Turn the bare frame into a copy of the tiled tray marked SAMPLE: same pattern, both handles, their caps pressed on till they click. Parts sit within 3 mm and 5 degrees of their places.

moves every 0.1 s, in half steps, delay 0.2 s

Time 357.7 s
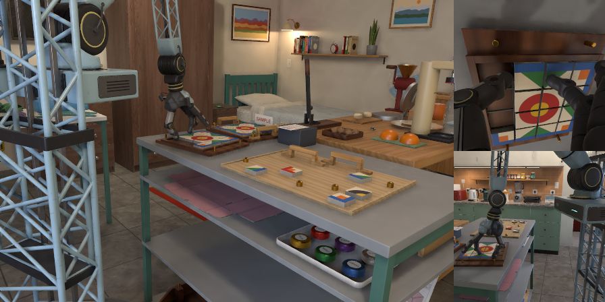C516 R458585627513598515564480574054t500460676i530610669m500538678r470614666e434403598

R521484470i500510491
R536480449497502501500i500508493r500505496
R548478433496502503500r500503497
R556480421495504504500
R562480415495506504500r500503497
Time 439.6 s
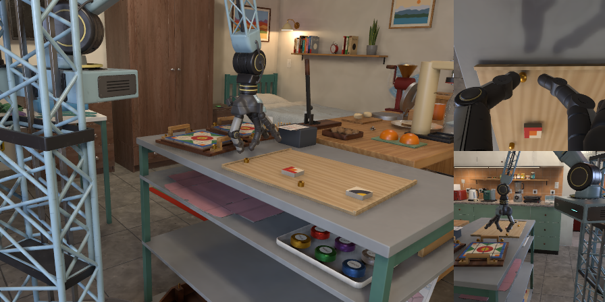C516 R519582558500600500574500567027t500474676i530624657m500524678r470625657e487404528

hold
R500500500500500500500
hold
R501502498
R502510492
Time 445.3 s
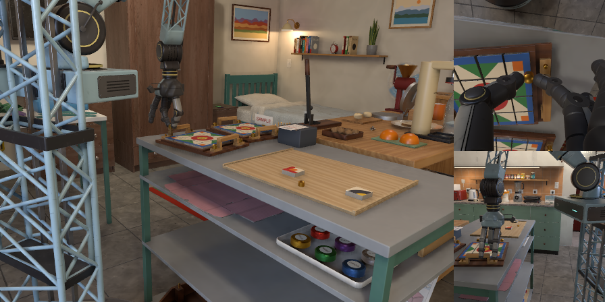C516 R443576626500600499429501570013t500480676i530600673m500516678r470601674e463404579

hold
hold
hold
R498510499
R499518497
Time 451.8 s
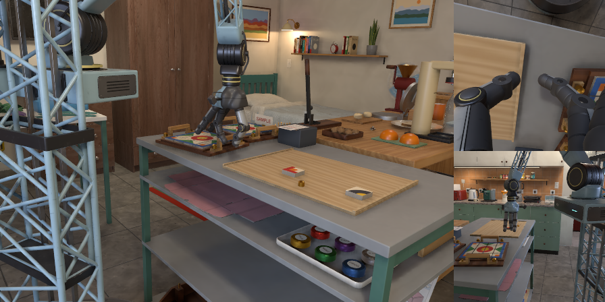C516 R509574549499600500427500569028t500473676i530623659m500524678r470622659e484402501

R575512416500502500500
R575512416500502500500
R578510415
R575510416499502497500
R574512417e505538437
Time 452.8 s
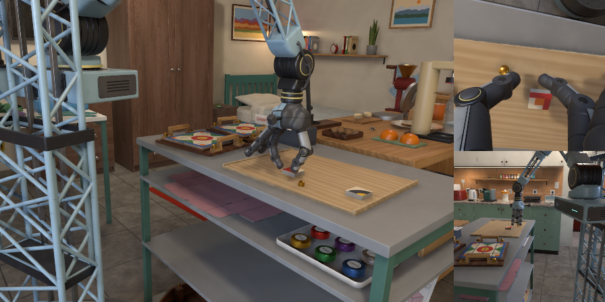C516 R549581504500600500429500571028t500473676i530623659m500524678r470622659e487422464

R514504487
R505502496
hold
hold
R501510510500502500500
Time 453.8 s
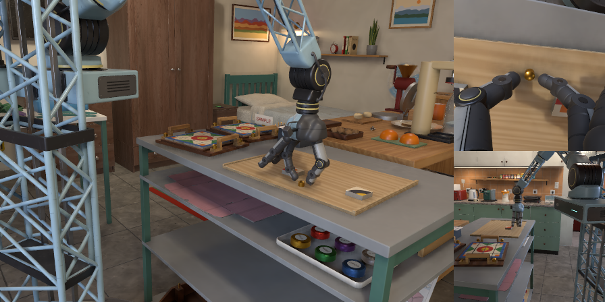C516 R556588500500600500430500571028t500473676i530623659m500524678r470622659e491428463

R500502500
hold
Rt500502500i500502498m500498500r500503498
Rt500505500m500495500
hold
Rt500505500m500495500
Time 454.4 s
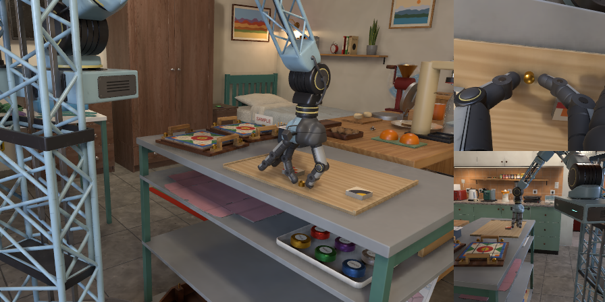C516 R556589500500600500430500571025t500475676i530622659m500523678r470623658e492429463

Rt500505500m500495500
Rt500505500m500495500
Rt500505500m500495500
Rt500501499m500497499
Rt500504498i500499500m500493497r500495504
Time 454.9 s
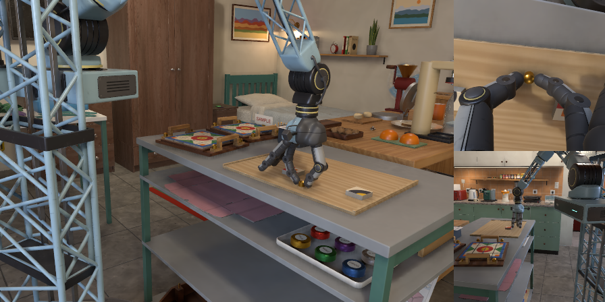C516 R556589500500600500430500571015t500480676i530622660m500518679r470625657e492429464

Ri500496504r500493506
Rt500506498i500494505m500492497r500493506
Ri500495504r500492506
Ri500495504r500492506
Rr500492506
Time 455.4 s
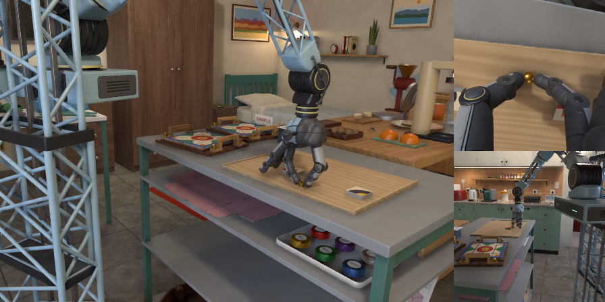C516 R556589500500600500430500571013t500480676i530616665m500516678r470617663e492429464

Rt500505499i500497502r500492505
R499502502r500492505
R493498512r500493504
R484492525i500498501r500493504
R472486548500498500500i500497502
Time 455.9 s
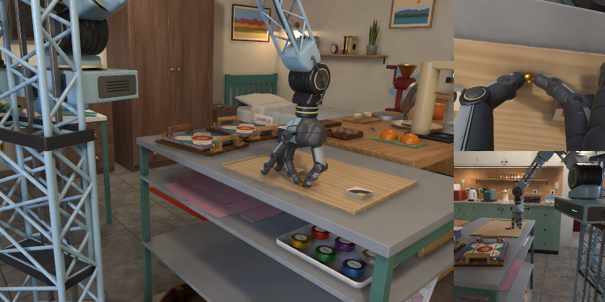C516 R555589500500600500430500572013t500480676i530611668m500516678r470605671e492428464

R461480568e499468536
R451476583i500496502
R446474591
R443474597502498501500
R443474597t500505498i500496502
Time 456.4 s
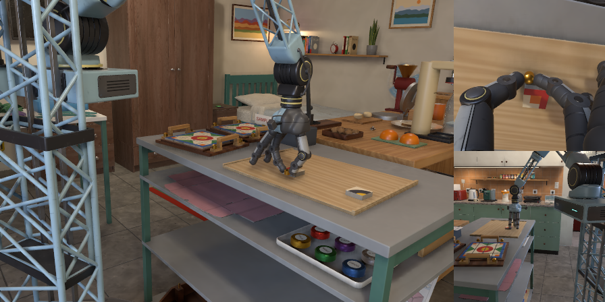C516 R544583519501600500430501571013t500480676i530606671m500516678r470600674e492419476

R443474594e494468562
R443474594499498502500i500495502e492470561
R443474597e491472563
R443474597502498501500e491472563
R444476595502498501500e491476563
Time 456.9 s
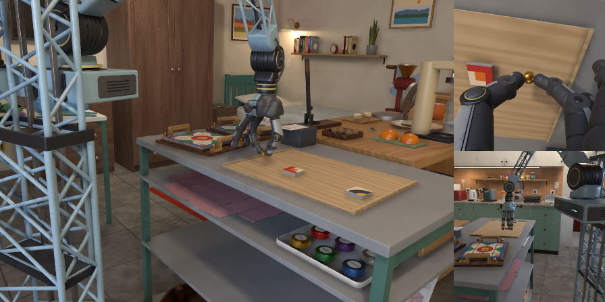C516 R529576545501600499429501570013t500480676i530600673m500517678r470600674e489410495

R444478595e491480563
R443480597e490484565
R443482597500498500500e492486566
R444486595e493490567
R444488595502498501500e493494567
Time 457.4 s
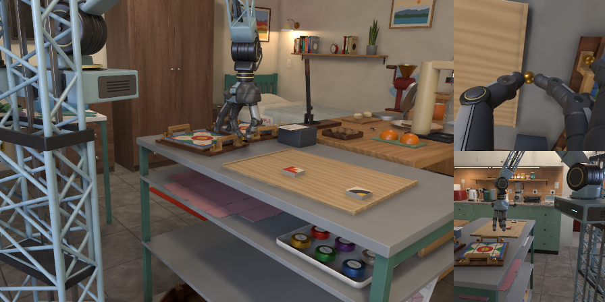C516 R514570571501600500428501569013t500480676i530600673m500517678r470600674e487404514

R444492595501498503500
R444494595
R444496595500498500500
R444496595
R443498597502498501500e493510567
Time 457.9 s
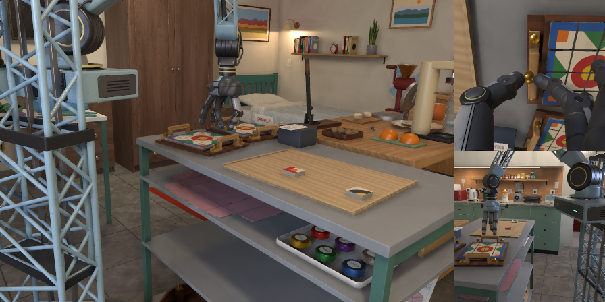C516 R499568597500600499427501568013t500480676i530600673m500517678r470600674e484403534

R444500595e497516564
R444504595502498501500e493518569
R443506597e491520572
R443508597e490522574
R445510593500498500500e489526576
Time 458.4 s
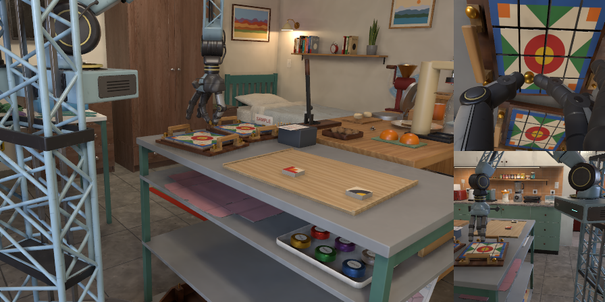C516 R484569624500600500426500567013t500480676i530600673m500517678r470600674e482407553

R445514593e489530576
R445516593502498501500e485532574
R450522584e487534570
R457526572e488536564
R470528552e491532550
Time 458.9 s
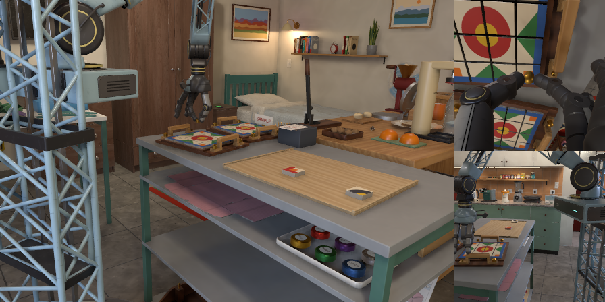C516 R469573648500600499425500566013t500480676i530600673m500517678r470600674e479415574

R482528529e495526534
R493518512503498499500e498514517
Re500504504
hold
hold
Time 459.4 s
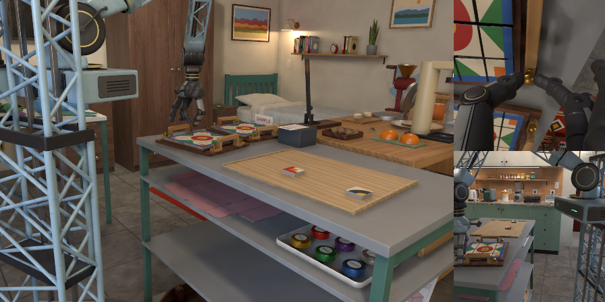C516 R465579656500600500424500565013t500480676i530600673m500517678r470600674e478421582

R500504500
R497510501
R497514501
R497512501
R499510502
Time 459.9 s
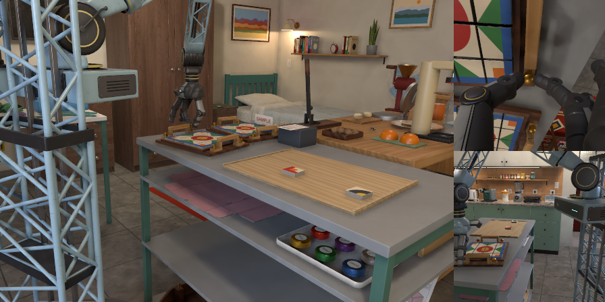C516 R465581656500600500424500565013t500480676i530600673m500517678r470600674e478422583

R500510500
R500508500
R500506500
hold
hold
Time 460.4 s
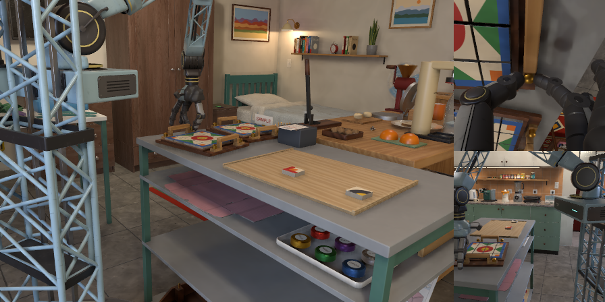C516 R464583657500600500424500565013t500480676i530600673m500517678r470600674e478423584

hold
hold
R500502500t500504499m500495499
Rt500501500m500498500
Rt500499500m500501500
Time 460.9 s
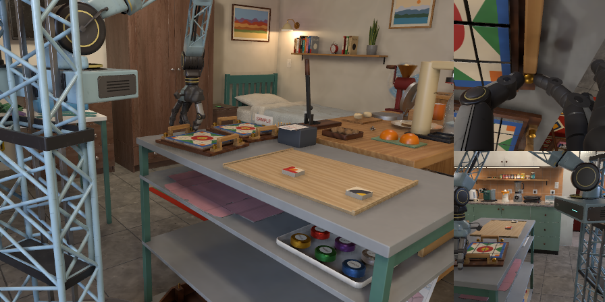C516 R464583657500600500424500565013t500480676i530600673m500517678r470600674e478423585

hold
Rt500499499m500501499
Rt500499500
Rt500497500m500503500
Ri500506497r500506497
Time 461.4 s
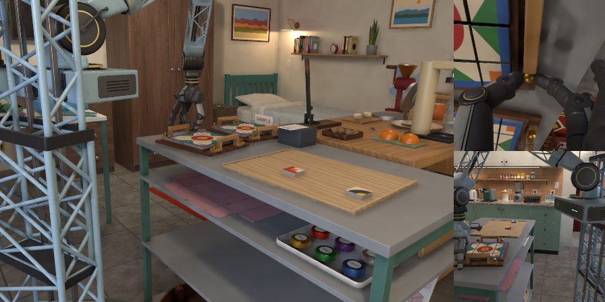C516 R464584657500600500424500565016t500479676i530600673m500518678r470600674e478424585

Ri500513492m500503500r500515491
Ri500515491m500502500r500516490
R498498499i500514491r500514490
R497490501i500510493r500511491
R496480503i500509493r500508493
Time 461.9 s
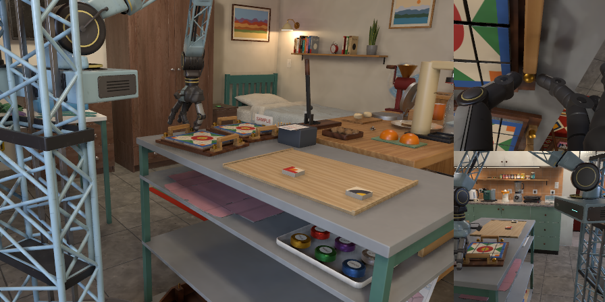C516 R464584657500600500424500565022t500476676i530615665m500522678r470616664e478423585

R489478508i500507494
R483482516
R481490519r500502499
R485500515
R492508507
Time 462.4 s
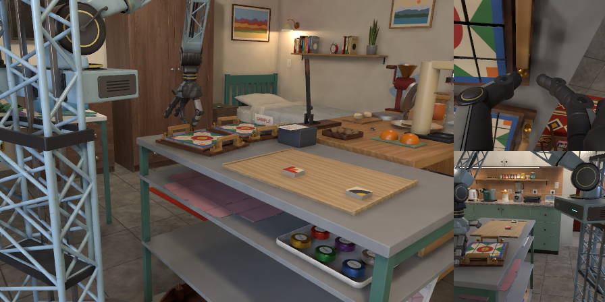C516 R461579659500600500424500565023t500476676i530624657m500522678r470624657e476421585

R496512503
R499516502
R500520500500500500500
R500530500
R497538501e512526511
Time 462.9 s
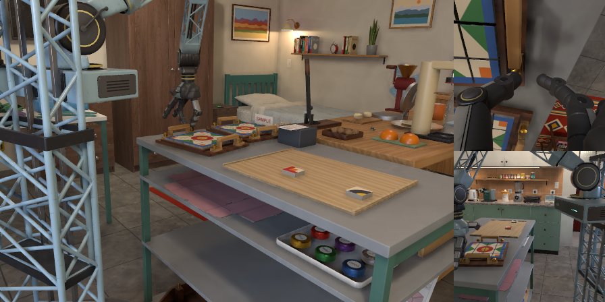C516 R460581660501600500425501566022t500476675i530624657m500522678r470625657e475422587

R496538503
Rt500498502
Rt500497503
Rt500497504
R497532501
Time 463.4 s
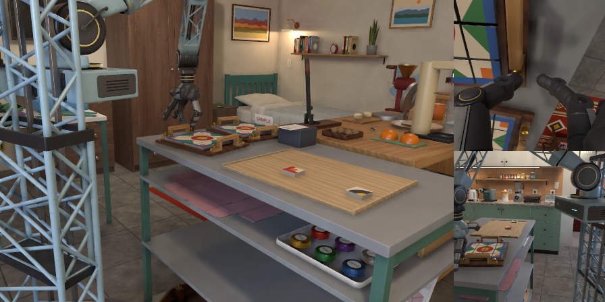C516 R460582660503600498425504566022t500477674i530624657m500522678r470625657e474423589

R497518501
R500502500t500497504
R506484489t500497504
R518466475t500495503m500502500
R534452455t500494500m500506500
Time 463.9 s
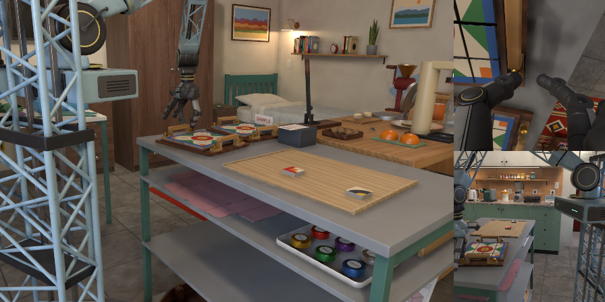C516 R460580660501600499424502566024t500475677i530624657m500522678r470625657e475422586

R546450436t500493498m500509500
R554456425t500491497m500511500
R558460418t500490498m500512500e521464414
R561464417t500489499m500511500e520468413
R562468415e513470416
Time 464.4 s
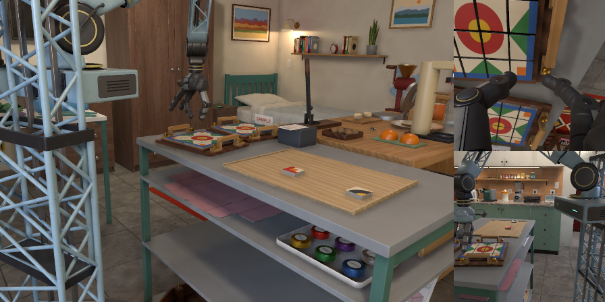C516 R473568643500600501424500565045t500465676i530624657m500533678r470625657e479410566

R561470417e510470419
R561472417t500498500e509474421
R561474417e505478423
R562476415e502480424
R561478417e500482425
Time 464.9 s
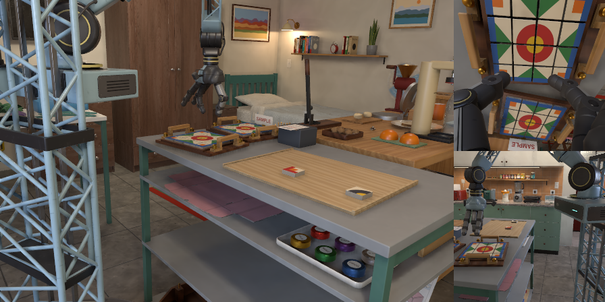C516 R489559620500600501424500565060t500458676i530624657m500540678r470625657e481402544

R561480417498500499500e499486427
R561482417e498490428
R561484417e500490429
R559486416e499494434
R561488417e498496436
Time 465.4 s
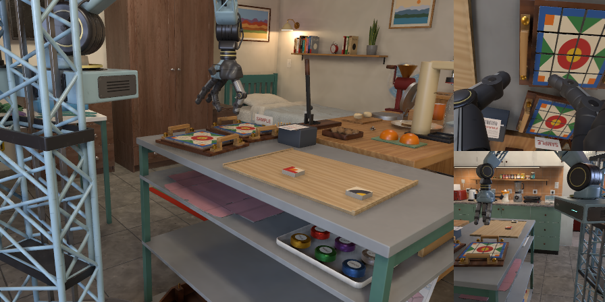C516 R506554597500600501424500565060t500458676i530624657m500540678r470625657e481398523

R555492423e497500442
R550494432e499502452
R538496450e500502466
R523496469e500502479
R510498485
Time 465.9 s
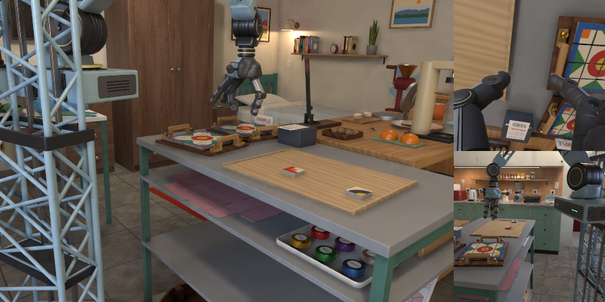C516 R520551578500600501424500565060t500458676i530624657m500541678r470625657e480398508

R502500496
hold
hold
hold
hold
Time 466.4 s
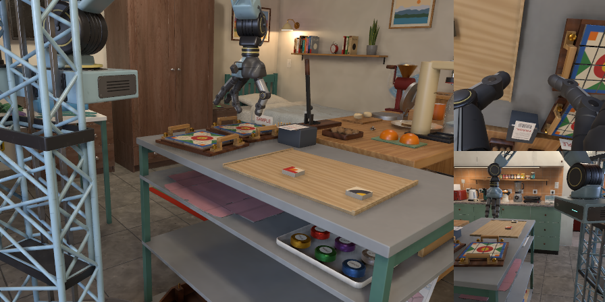C516 R521551576500600500424500565060t500458676i530624657m500541678r470625657e480398506

hold
hold
hold
hold
hold
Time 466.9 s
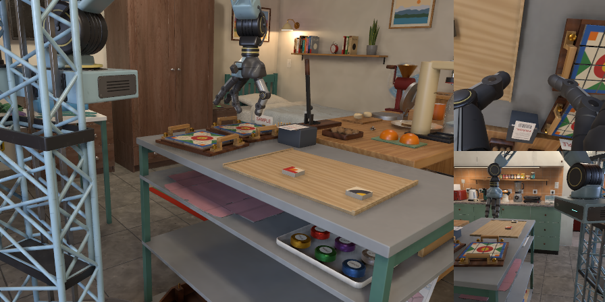C516 R521551576500600500424500565060t500458676i530624657m500541678r470625657e480398506

hold
hold
hold
hold
hold
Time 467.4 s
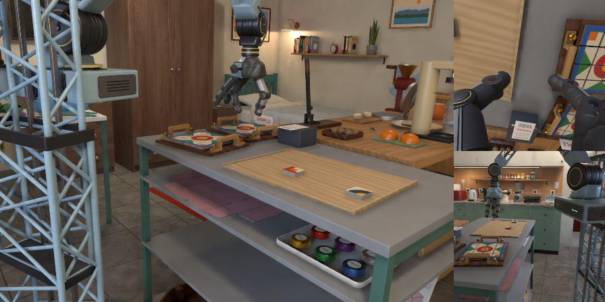C516 R521551576500600500424500565060t500458676i530624657m500541678r470625657e480398506

done
